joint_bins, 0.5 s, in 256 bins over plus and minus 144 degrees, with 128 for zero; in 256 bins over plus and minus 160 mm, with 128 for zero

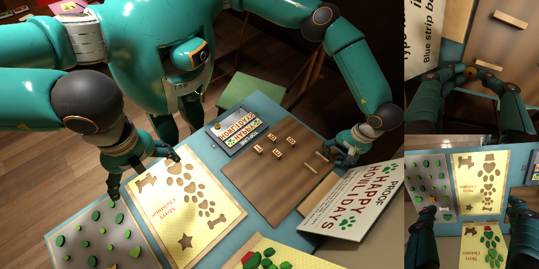R joints 114 90 -91 121 111 -86 -38, 371 -289 265, 0 0 -100, 0 100 0, 126, tips 0 -75 146, 12 74 147, -12 74 147. L joints 94 35 -115 39 -54 65 -150, 624 260 27, 0 0 -100, -97 -26 0, 17, tips 0 17 145, 12 -18 147, -12 -17 146. Torso joints 477. Base. Camera 572 -279 664, -43 31 -85, 63 78 -3

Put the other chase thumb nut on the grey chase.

128 128 128 128 128 128 128 255 128 128 128 128 128 128 128 128 128 131 130 126 131 130 129 129 5 128 128 128 128 129 128 128 128 128 129 128 128 128
